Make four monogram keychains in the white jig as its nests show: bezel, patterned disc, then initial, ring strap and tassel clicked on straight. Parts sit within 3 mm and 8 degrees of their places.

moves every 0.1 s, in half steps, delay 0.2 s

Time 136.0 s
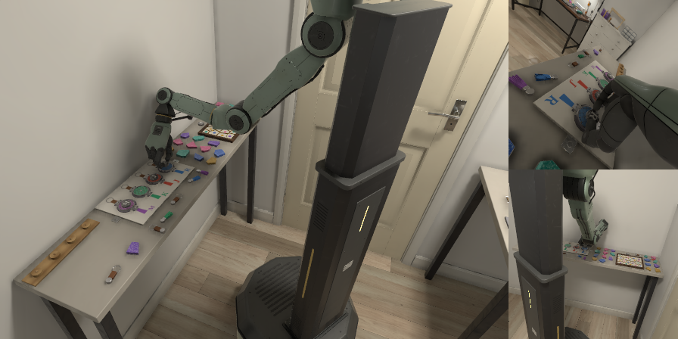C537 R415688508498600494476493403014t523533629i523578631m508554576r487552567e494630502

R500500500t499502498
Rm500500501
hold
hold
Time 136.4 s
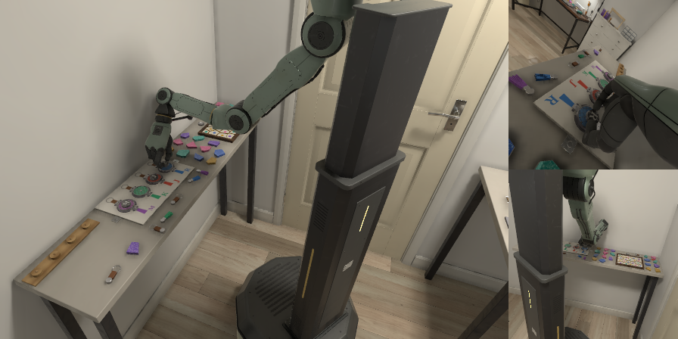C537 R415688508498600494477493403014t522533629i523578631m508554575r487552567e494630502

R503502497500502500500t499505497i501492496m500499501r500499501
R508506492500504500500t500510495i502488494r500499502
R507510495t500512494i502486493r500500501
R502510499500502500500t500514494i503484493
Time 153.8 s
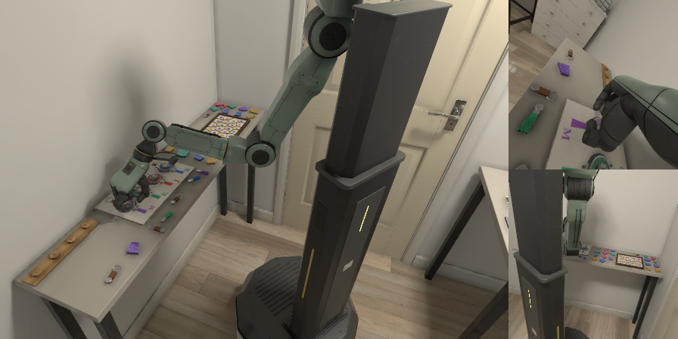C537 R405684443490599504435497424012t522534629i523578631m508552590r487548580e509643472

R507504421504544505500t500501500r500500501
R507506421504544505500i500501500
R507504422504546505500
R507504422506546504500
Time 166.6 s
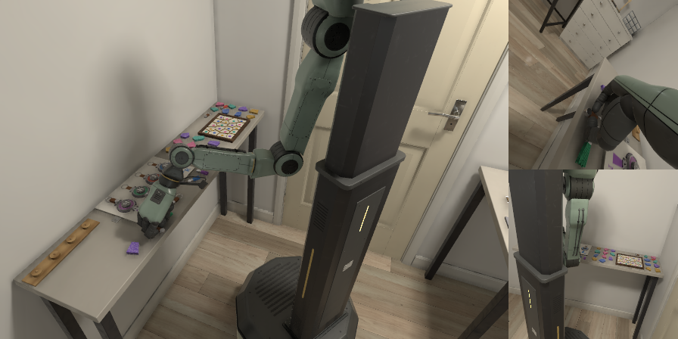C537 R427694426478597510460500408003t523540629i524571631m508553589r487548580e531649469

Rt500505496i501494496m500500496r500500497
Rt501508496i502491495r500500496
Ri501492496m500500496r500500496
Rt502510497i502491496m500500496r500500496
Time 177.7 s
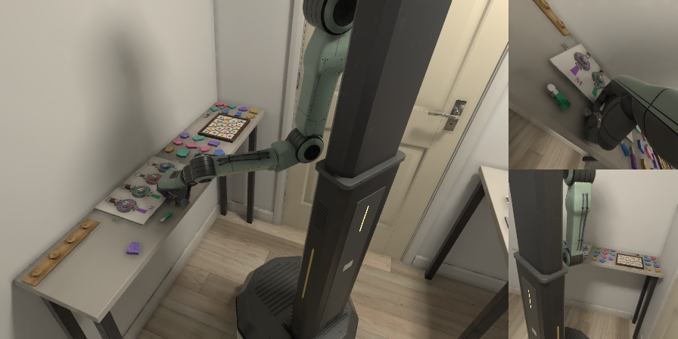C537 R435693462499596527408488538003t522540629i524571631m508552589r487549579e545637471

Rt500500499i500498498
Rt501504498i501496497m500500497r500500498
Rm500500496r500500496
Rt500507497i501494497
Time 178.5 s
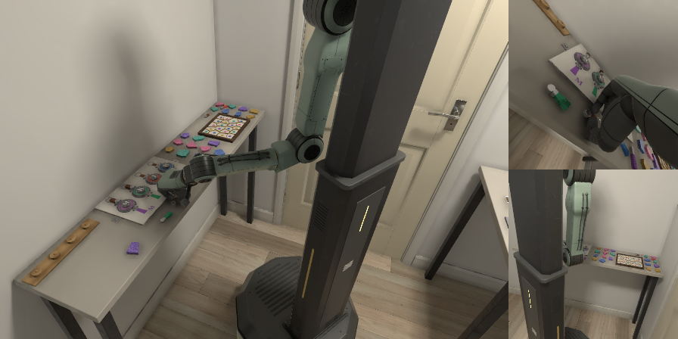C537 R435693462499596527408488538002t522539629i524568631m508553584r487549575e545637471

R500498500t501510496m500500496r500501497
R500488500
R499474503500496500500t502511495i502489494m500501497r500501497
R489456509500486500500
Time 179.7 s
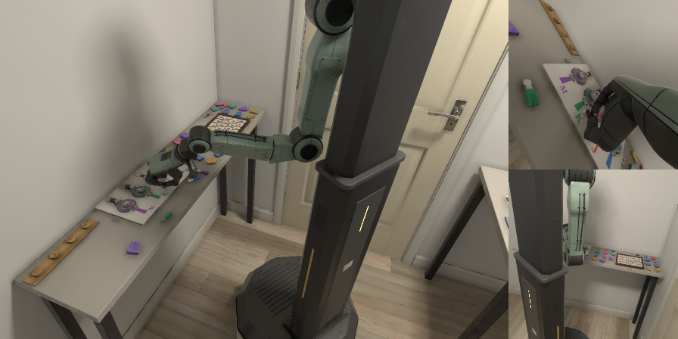C537 R423683472488596523401489492002t522540629i525568631m508554577r486552568e546637472

R467500530500458500500
R465502531500458500500
R464502531500456500500
R461502535500452500500
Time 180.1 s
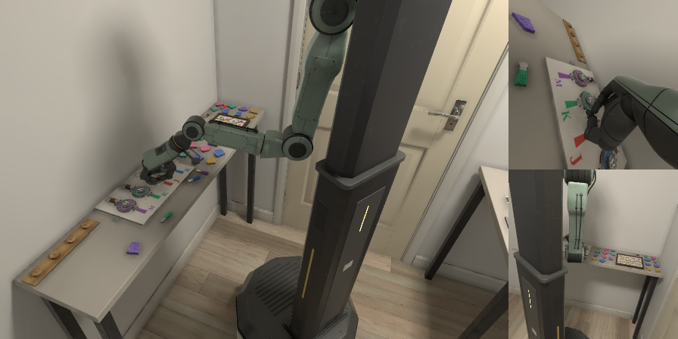C537 R416683478481596518408489462002t522540629i525568631m508554577r486552568e539636473

R459500536500450500500
R455500537500448500500
R454500540500446500500
R458504538500450500500
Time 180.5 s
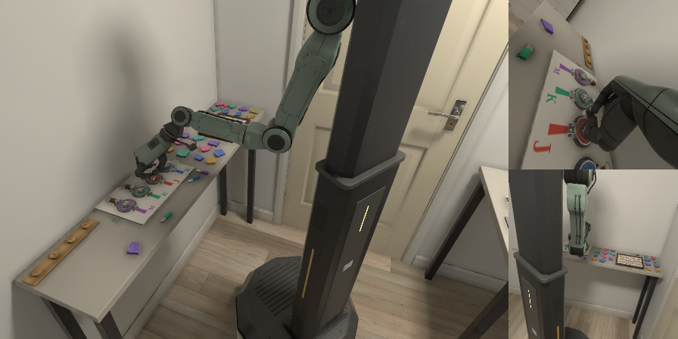C537 R407684485475596510428489431002t522540629i525568631m508554577r486552568e524633479

R464510531500458500500
R475516522500468500500
R486520513500482500500
R496520506
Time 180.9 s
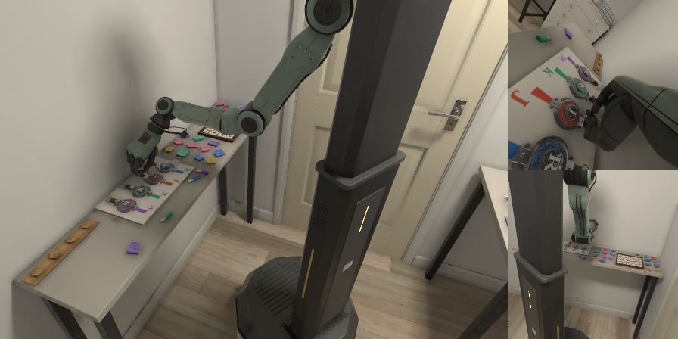C537 R398685491473596502454488412002t522540629i525568631m508554577r486552568e504624490

R501510502
R502502499500500500500
hold
hold
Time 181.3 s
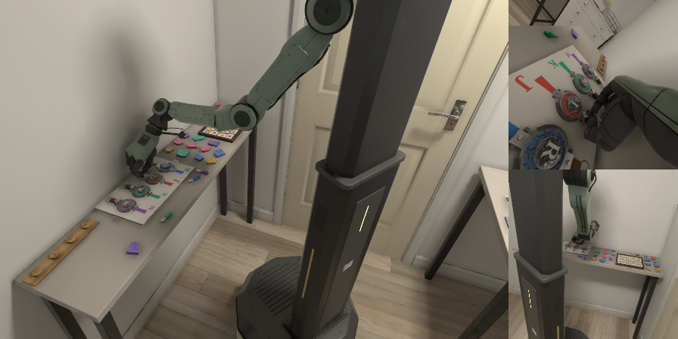C537 R397689493473596499461488409002t522540629i525568631m508554577r486552568e498620493

hold
R498506501500498500500
R499510503t501508496i501492496m500500499
R499506503t500503499i500497499m500500499
Rt500499500i500501500m500500501
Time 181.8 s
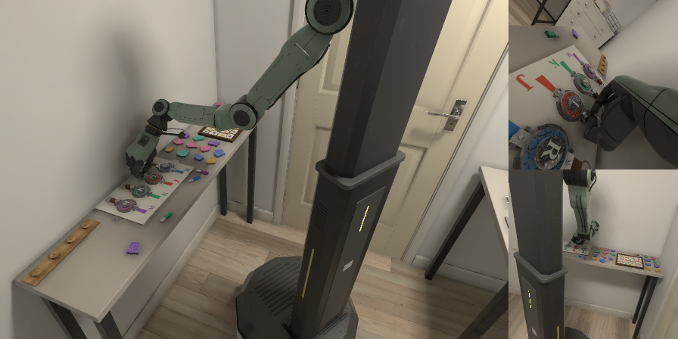C537 R396689493473596499462488408002t523540629i525568631m508554577r486552568e498620493

Rm500500501
Rt500498500i500501500
Ri500502500r500500501
Rt500496500i499507500m500499506r500498505
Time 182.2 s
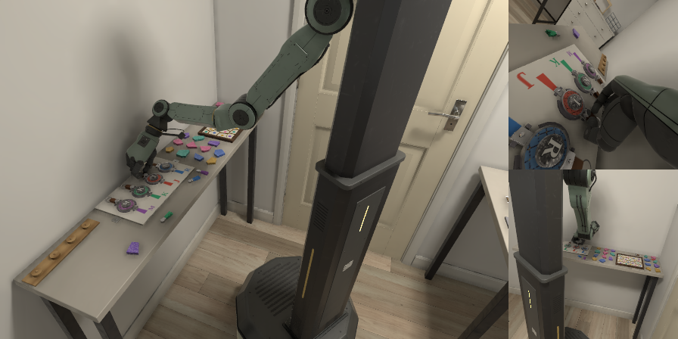C537 R396690493473596499462488408003t523539629i525569631m508554577r486552568e497620493

Rt500495500i499508499m500500507r500499506
Rt500497500m500500507r500499506
Rm500500507r501499506
Rt500501500r501498505
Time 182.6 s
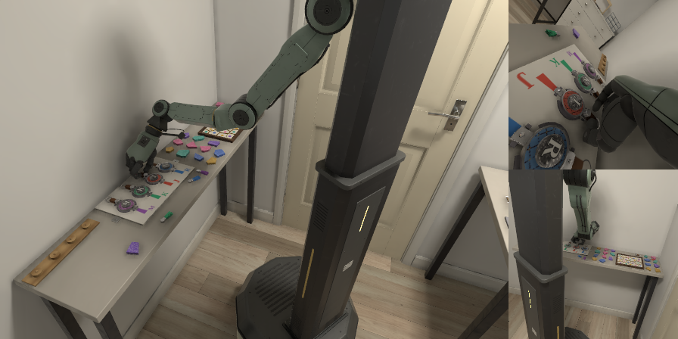C537 R396690493473596499462488408011t522534629i524576631m508553583r486551573e497620493

hold
Rm500500502r500499502
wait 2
R500486500
R504474505500502500500t500498500i500502500
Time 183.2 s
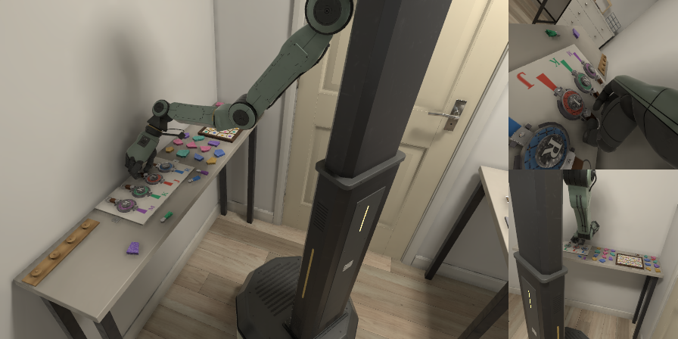C537 R396690493473596499462488408011t522535629i524577631m508553589r487548579e497620493

R516470521498516496500t500495500i499505500
R526472539497532493500t500491502i499508500
R537480554494544492500t500493501i499507500
R541492563494550492500t500496499
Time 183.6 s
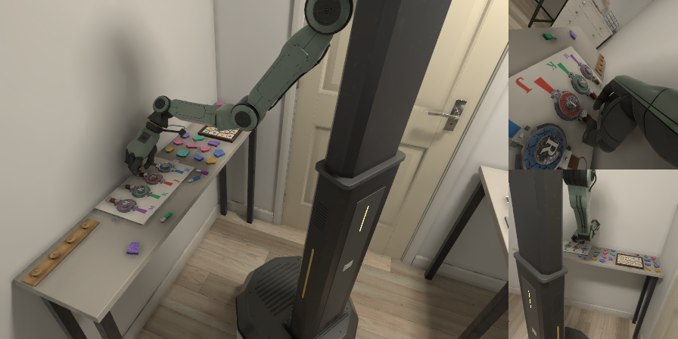C537 R397686494473596499460488409012t522534629i524578631m508553590r487548580e500622493

R542500567492552492500
R542502567492552492500
R542502567492552492500
R542502567490552493500
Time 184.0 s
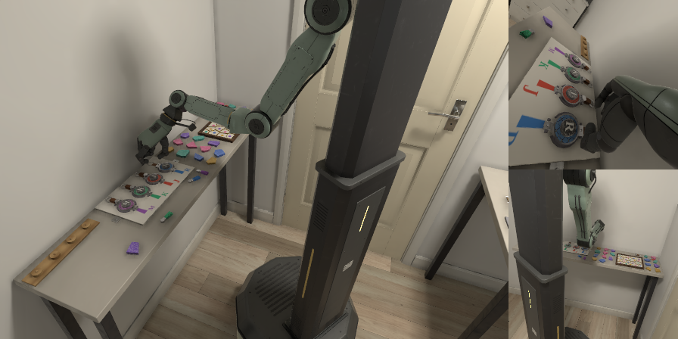C537 R406683509481598503427488432024t522526629i522586631m508553590r487548580e512628492

R544504566491552495500
R544504566492552497500
R544502566490552498500
R542502567490552498500
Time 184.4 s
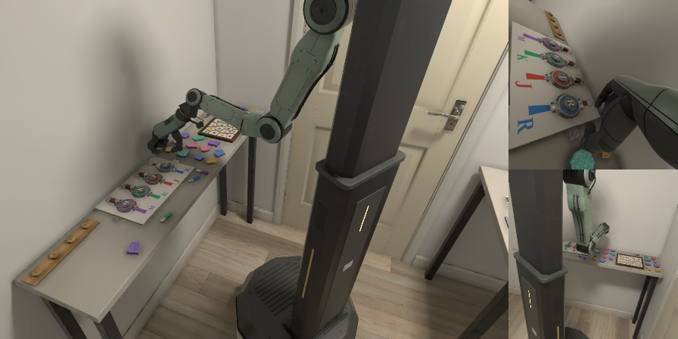C537 R415683522486599502408488462024t522526628i522586631m508553590r487548580e523632490

R543504568490552498500
R543504568491552500500
R540504570490552502500
R535502570490552502500
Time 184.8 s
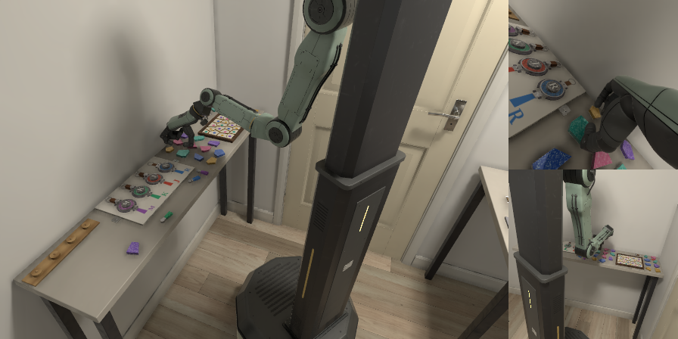C537 R424684536488599499401488502024t522526628i522586631m508553590r487548580e530634488

R531502571490554502500
R526504574493554503500
R523504577493552505500
R519504577493552505500
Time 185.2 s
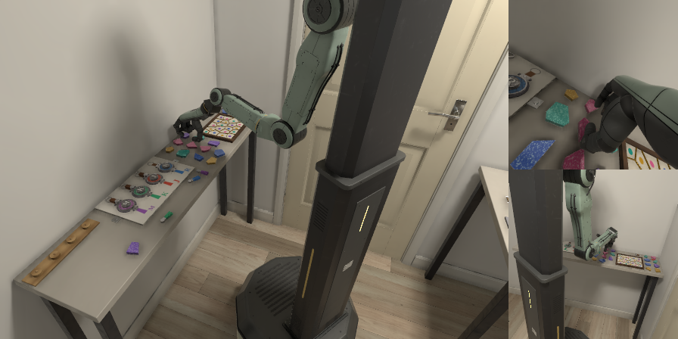C537 R434684553485599495412489546024t522526628i522586631m508553590r487548580e534634488

R515504579494552507500
R512502578495552509500
R512502578495552509500
R512504578495552509500
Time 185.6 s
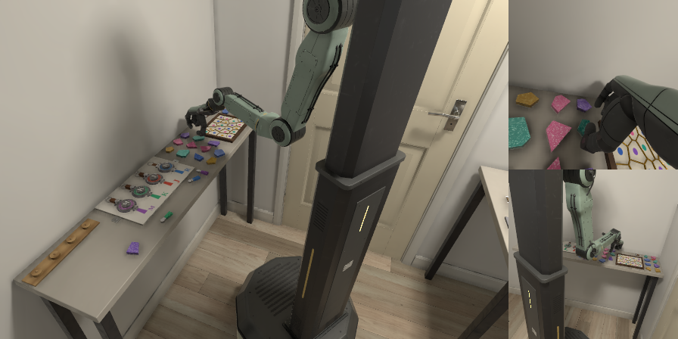C537 R438685570478597496438489577024t522526628i522586631m508553590r487548580e532634491

R512504578497552508500
R512504578500552509500
R512502578500554509500
R511502576500554509500
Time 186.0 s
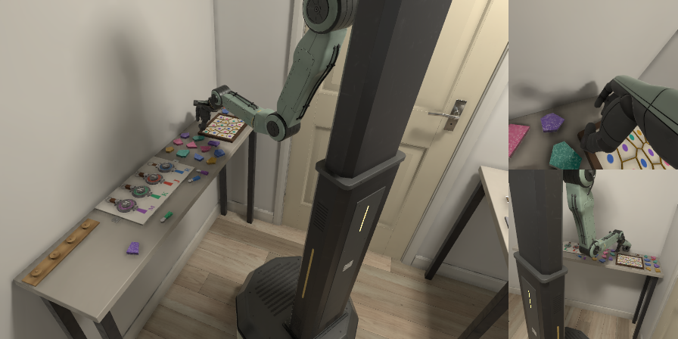C537 R440686588470595501473490596024t522526628i522586631m508553590r487548580e528632496

R511502576502552510500
R511504574502552510500
R508502568503548507500
R506502559504540505500
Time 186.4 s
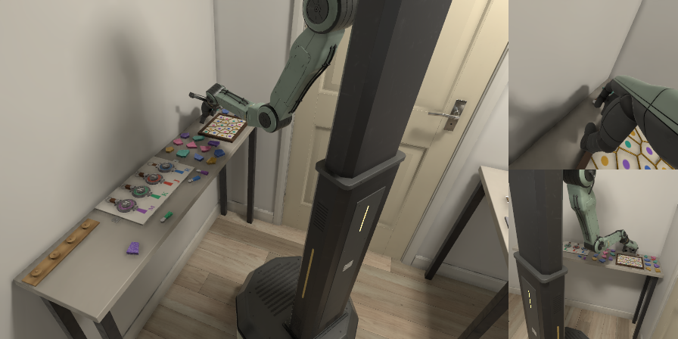C537 R443686605465593514514491599024t522526628i522586631m508553590r487548580e521627504

R504502540504530505500
R502500525502520504500
hold
hold
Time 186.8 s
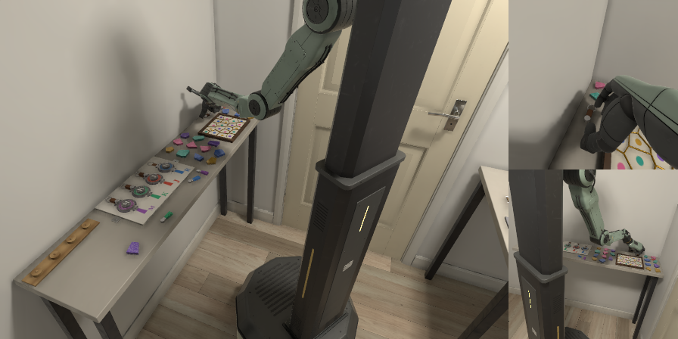C537 R445687619466590526543491590024t522526628i522586631m508553590r487548580e512621513

hold
R500500500
hold
hold
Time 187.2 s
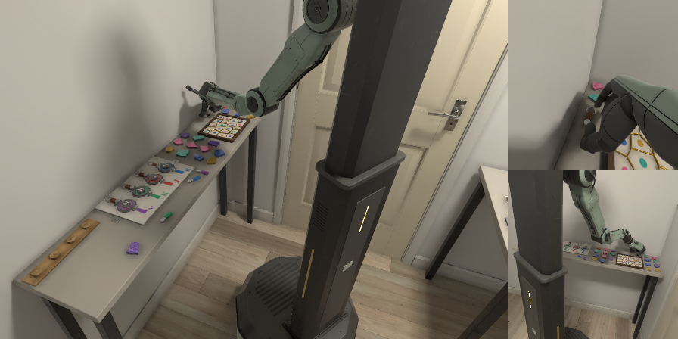C537 R445687620466590527547491588024t522526628i522586631m508553590r487548580e511619514

R498506505
R498512510
R497522512500502500500
R496528515
R498526510
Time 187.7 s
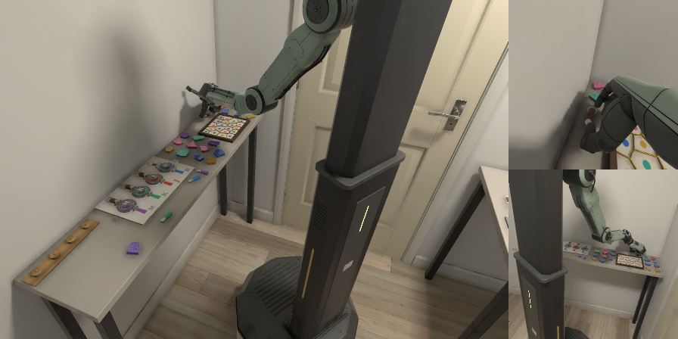C537 R445689621466590527547491588024t522526628i522586631m508553590r487548580e510618516

R500518504
hold
R500500500
Rt500502500i500498500
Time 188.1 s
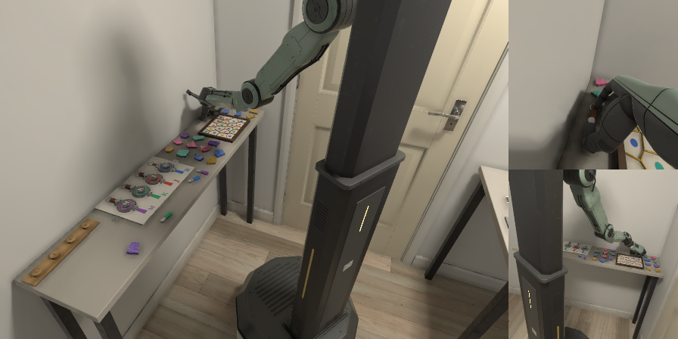C537 R445693623466590528547491588024t522526628i522586631m508553590r487548580e507614520

Rt500505500i500495500
Ri500495500
Ri501495500
Rt500502500i501495500
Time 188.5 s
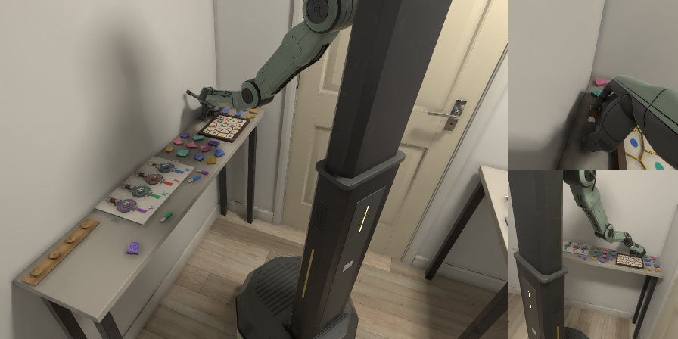C537 R445693623467590528547491588021t522528629i522584631m508553590r487548580e506614520

Rt500499500i500497499m500500499
Rt501503498i501494497m500500497r500500497
Rt500508497i501492496m500499496r500500496
Rm500500496
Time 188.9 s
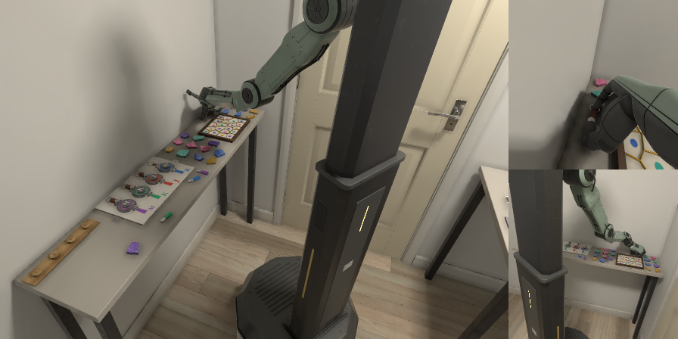C537 R445693623466590528547491588018t522529629i523581631m508553589r487548580e506614520

Rt500510497i502489496m500500496r500500497
Rm500500496r500500497
R500502500m500500496r500500497
Rm500500496r500501497
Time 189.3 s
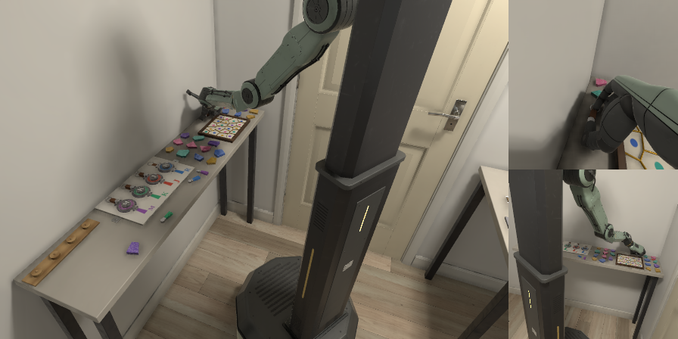C537 R445693623466590527547491588018t523530629i523581631m508553584r487548575e506614520

Rm500500496r500501497
hold
R500500500m500501497r500501497
R500488500
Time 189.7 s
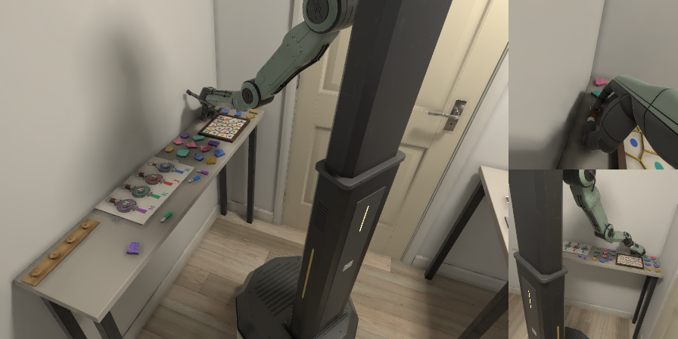C537 R445693623466590527547491588017t523530629i523581631m508553579r487549571e506614520

R499474498
R499462487502494499500m500501499r500502498
R499458474500488500500
R498460460500482500500
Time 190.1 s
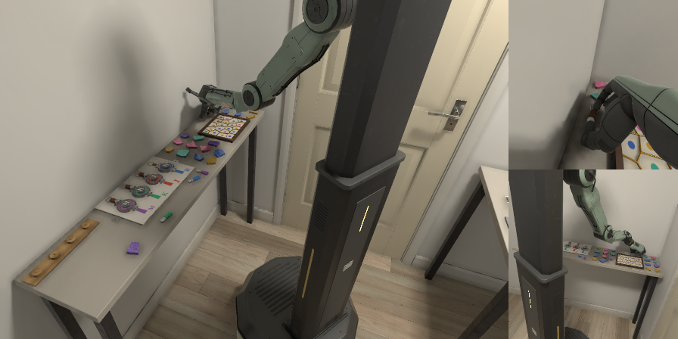C537 R444690623466590527547491588018t523530629i523581631m508554576r487550568e508615519

R495476439500472500500
R494494417500464500500
R493502405500458500500
R494502396500454500500
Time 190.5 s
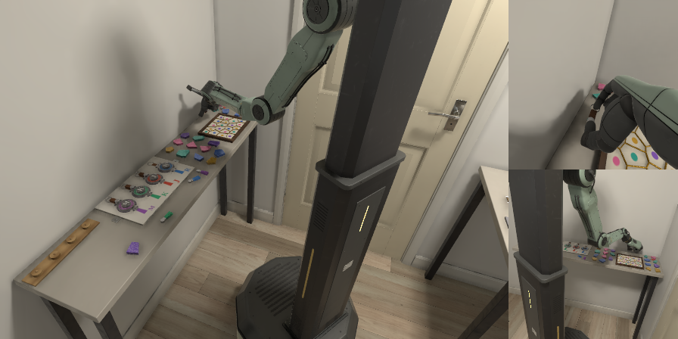C537 R444683611463590521531491595018t523530629i523581631m508554576r487552567e516624509

R492502392500452500500
R492504392498450501500
R490504393498450501500
R490504393498450501500
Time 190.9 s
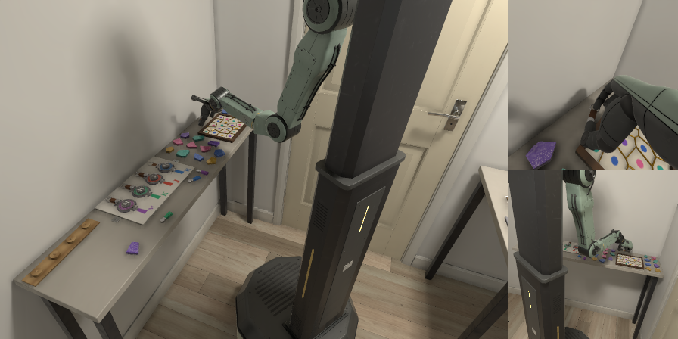C537 R442683588458591508497490599018t523530630i523581631m508554576r487552567e529632494

R489504391498450501500
R489504391498452501500
R490504393498452501500
R488504394498450501500
